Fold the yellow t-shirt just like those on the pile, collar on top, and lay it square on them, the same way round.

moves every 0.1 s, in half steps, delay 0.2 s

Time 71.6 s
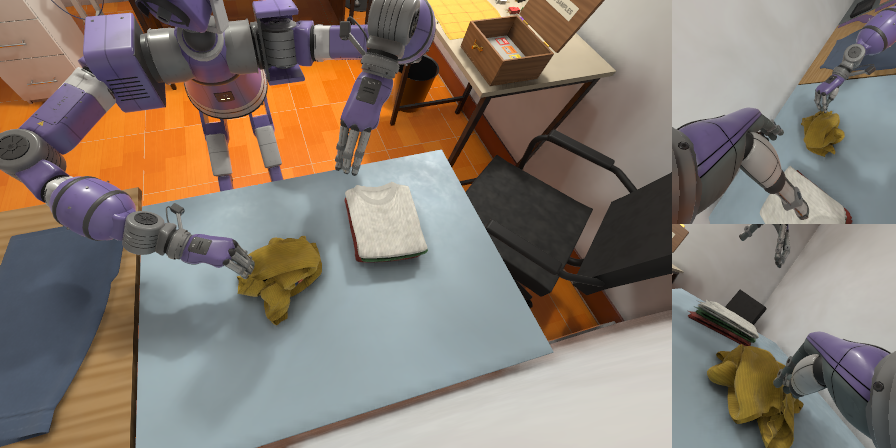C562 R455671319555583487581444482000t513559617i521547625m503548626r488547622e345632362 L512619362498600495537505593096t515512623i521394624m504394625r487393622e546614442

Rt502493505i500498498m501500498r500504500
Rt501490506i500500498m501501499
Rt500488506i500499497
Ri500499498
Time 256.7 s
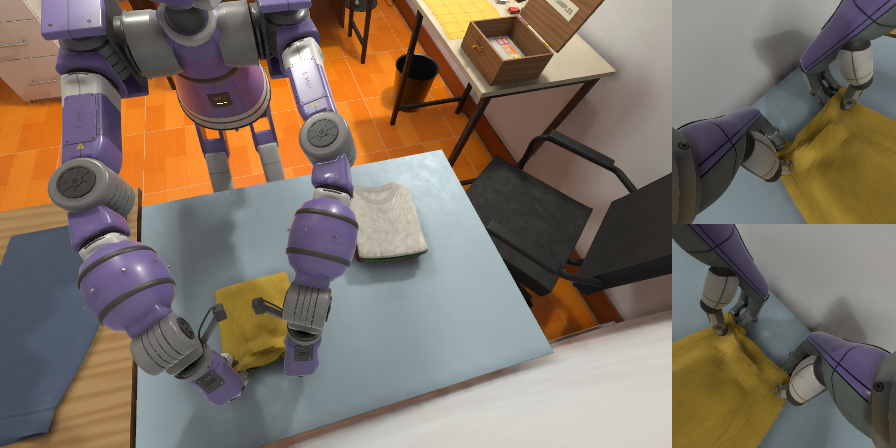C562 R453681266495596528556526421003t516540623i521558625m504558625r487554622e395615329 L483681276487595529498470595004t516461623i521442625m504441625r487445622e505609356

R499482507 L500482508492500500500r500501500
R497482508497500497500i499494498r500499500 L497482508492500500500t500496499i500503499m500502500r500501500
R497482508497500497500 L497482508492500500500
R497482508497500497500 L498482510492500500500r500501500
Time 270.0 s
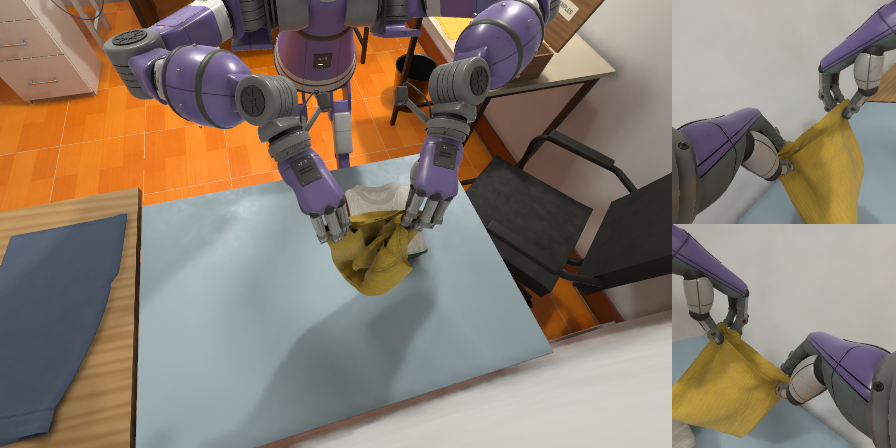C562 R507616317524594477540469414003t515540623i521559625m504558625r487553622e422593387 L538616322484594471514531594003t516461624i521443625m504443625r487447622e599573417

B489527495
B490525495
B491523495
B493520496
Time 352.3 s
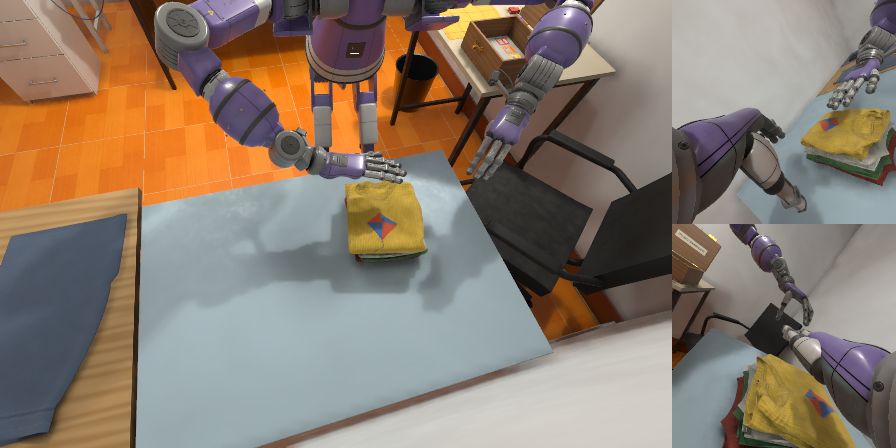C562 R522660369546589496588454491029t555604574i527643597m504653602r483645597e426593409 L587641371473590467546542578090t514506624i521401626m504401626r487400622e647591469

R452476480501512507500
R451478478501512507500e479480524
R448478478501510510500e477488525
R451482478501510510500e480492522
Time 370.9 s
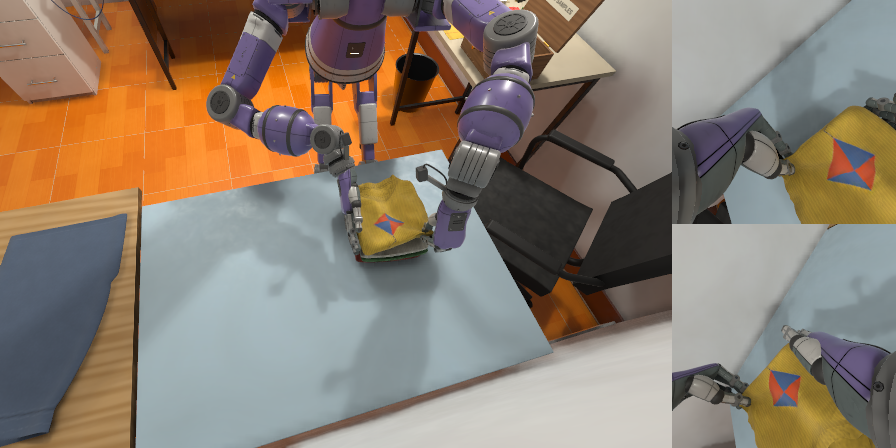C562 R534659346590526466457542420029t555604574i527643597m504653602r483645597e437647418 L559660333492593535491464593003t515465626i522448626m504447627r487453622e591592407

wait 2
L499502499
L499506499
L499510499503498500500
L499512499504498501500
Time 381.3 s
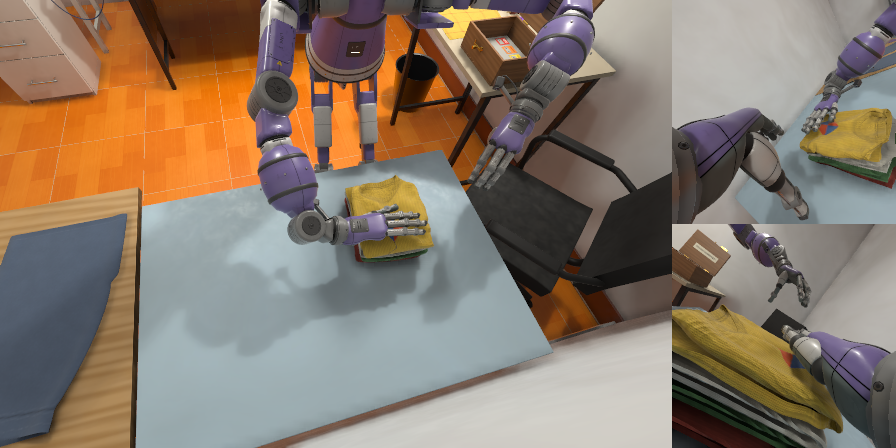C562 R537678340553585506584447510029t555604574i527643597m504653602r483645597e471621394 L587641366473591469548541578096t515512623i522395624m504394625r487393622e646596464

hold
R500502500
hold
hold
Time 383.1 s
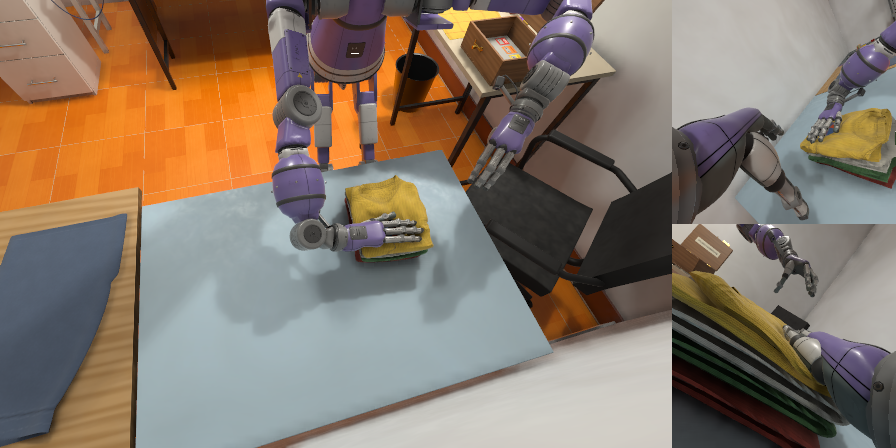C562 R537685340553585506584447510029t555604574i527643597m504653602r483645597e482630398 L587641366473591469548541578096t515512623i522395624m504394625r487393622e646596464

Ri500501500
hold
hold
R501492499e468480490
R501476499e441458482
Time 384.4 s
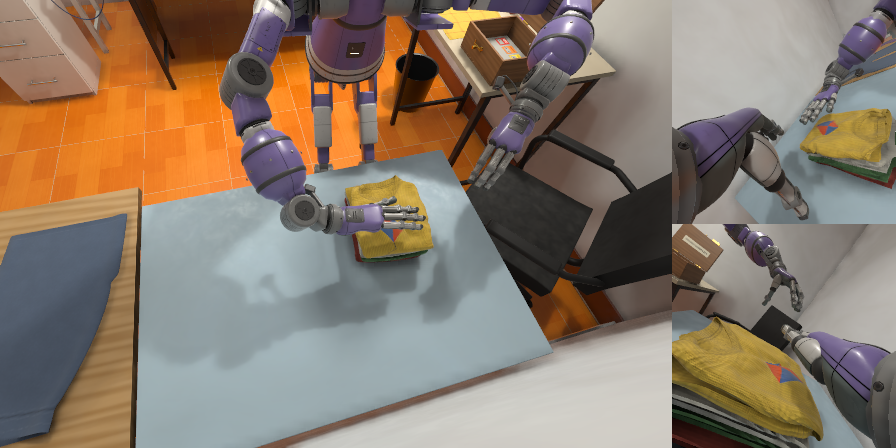C562 R531666341549587501587451503029t556604574i527644597m504653602r483645597e452606395 L587641366473591469548541578096t515512623i522395624m504394625r487393622e646596464

R445472509503514506500
R442474509501514507500
R438476511501512507500
R435478511500512506500
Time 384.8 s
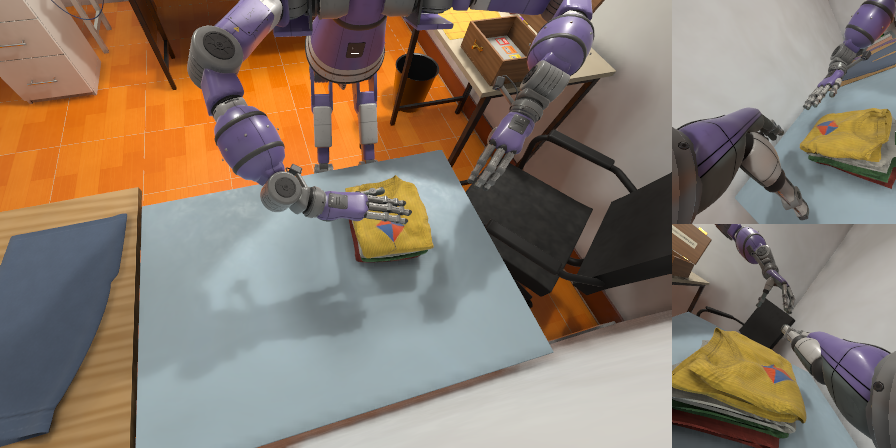C562 R520660343545589497589455493029t556604574i527644597m504653602r483645597e439597400 L587641366473591469548541578096t515512623i522395624m504394625r487393622e646596464

R435480511501514507500
R435480511501514507500e446482539
R435482511501512507500e449492539 Le499496501
R435484511501512507500e451494542
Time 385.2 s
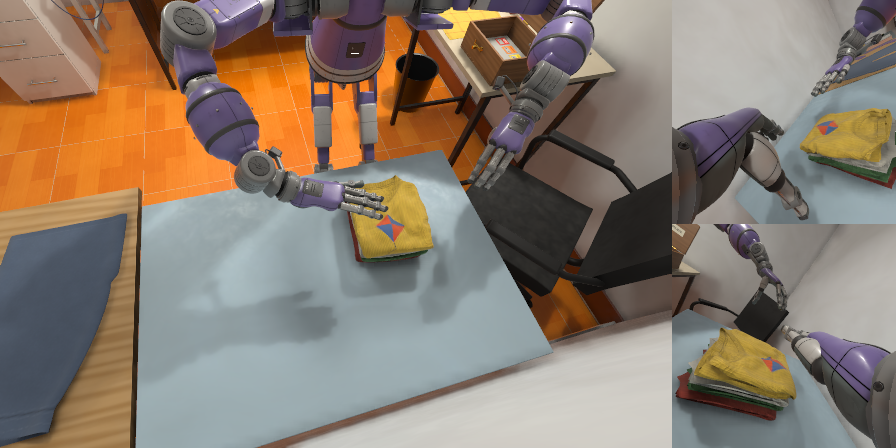C562 R506655345540591493590459484029t556604574i527644597m504653602r483645597e428591408 L587641366473591469548541578096t515512623i522395624m504394625r487393622e646596464

R439482509501512507500e457496539
R442486509503510509500e463500536
R441484508503510509500e467498535
R439486509504510507500e469498536
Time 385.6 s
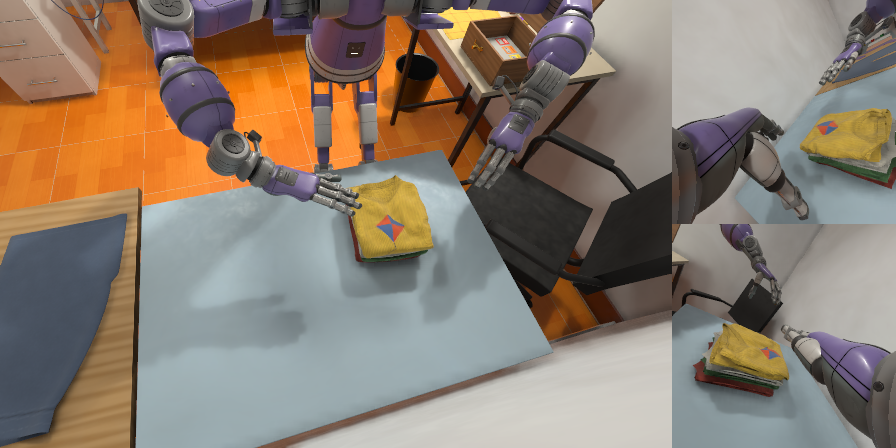C562 R492651348534593491590464476029t556604574i527644597m504653602r483645597e418591416 L587641366473591469548541578096t515512623i522395624m504394625r487393622e646596464

R439488509504508507500e471504534
R438488508501508507500e473504535
R439490509503510509500e474506534
R442490509504510507500e476508535
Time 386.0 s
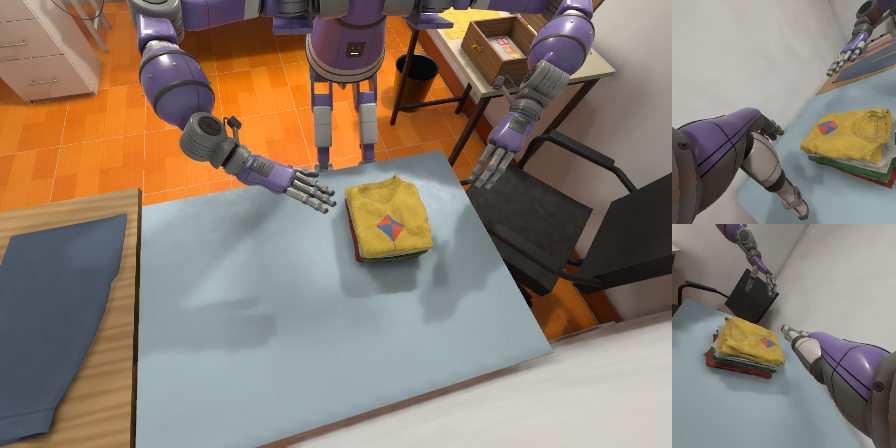C562 R478648349528595491590470468029t556604574i527644597m504653602r483645597e411591424 L587641366473591469548541578096t515512623i522395624m504394625r487393622e646596464

R450492507503508506500e483506525
R463496505501506504500e489504517
R480496503e494502508
hold
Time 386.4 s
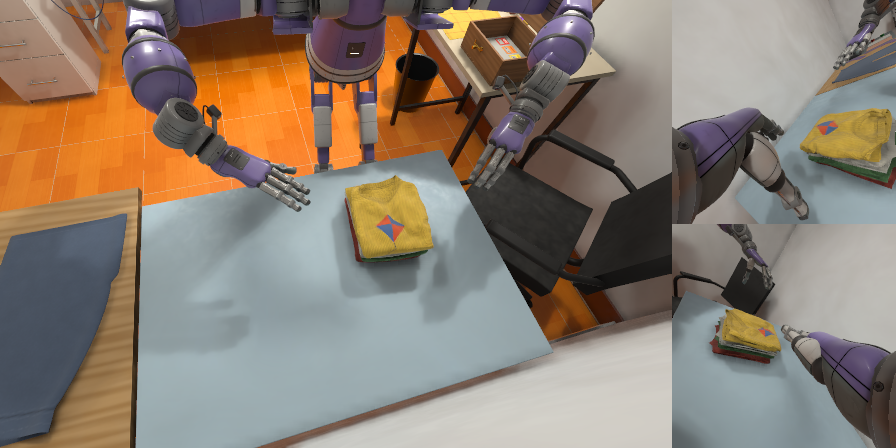C562 R466647351523597490589475462029t556604574i527644597m504653602r483645597e407593430 L587641366473591469548541578096t515512623i522395624m504394625r487393622e646596464

hold
hold
hold
hold
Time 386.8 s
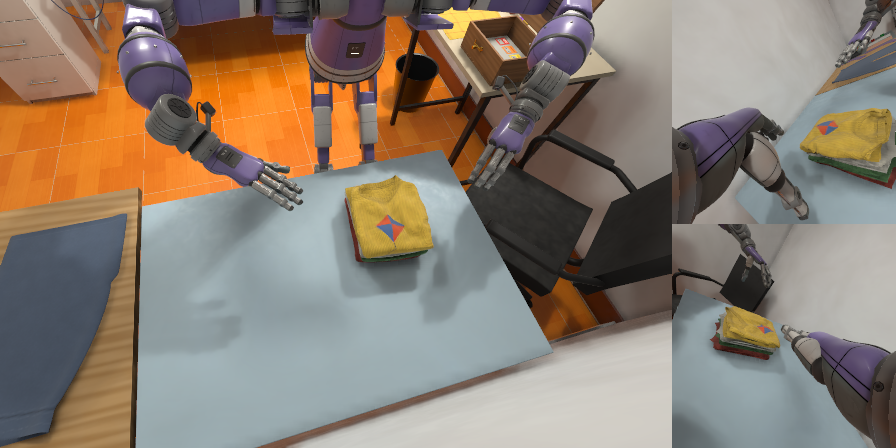C562 R465646351523597490589475461029t556604574i527644597m504653602r483645597e407593431 L587641366473591469548541578096t515512623i522395624m504394625r487393622e646596464

hold
hold
hold
hold
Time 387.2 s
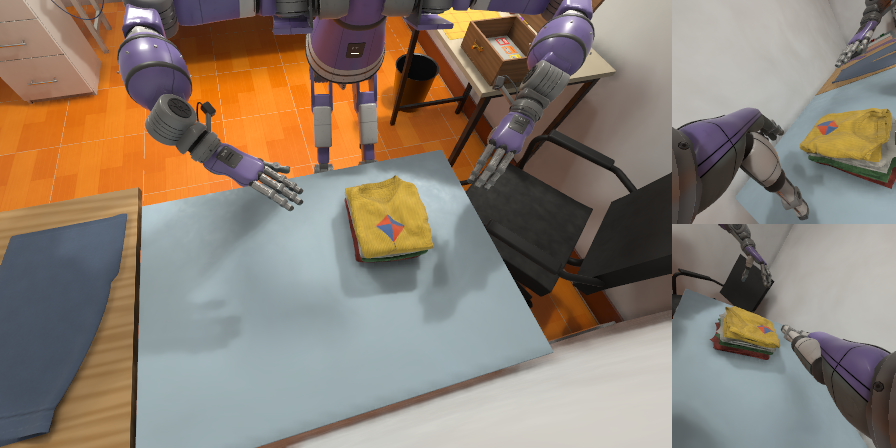C562 R465646351523597490589475461029t556604574i527644597m504653602r483645597e407593431 L587641366473591469548541578096t515512623i522395624m504394625r487393622e646596464

hold
hold
hold
hold
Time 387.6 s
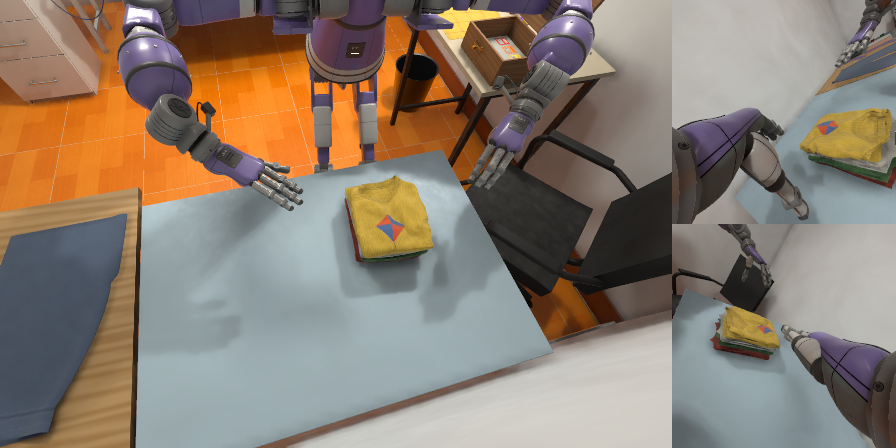C562 R465646351523597490589475461029t556604574i527644597m504653602r483645597e407593431 L587641366473591469548541578096t515512623i522395624m504394625r487393622e646596464

done
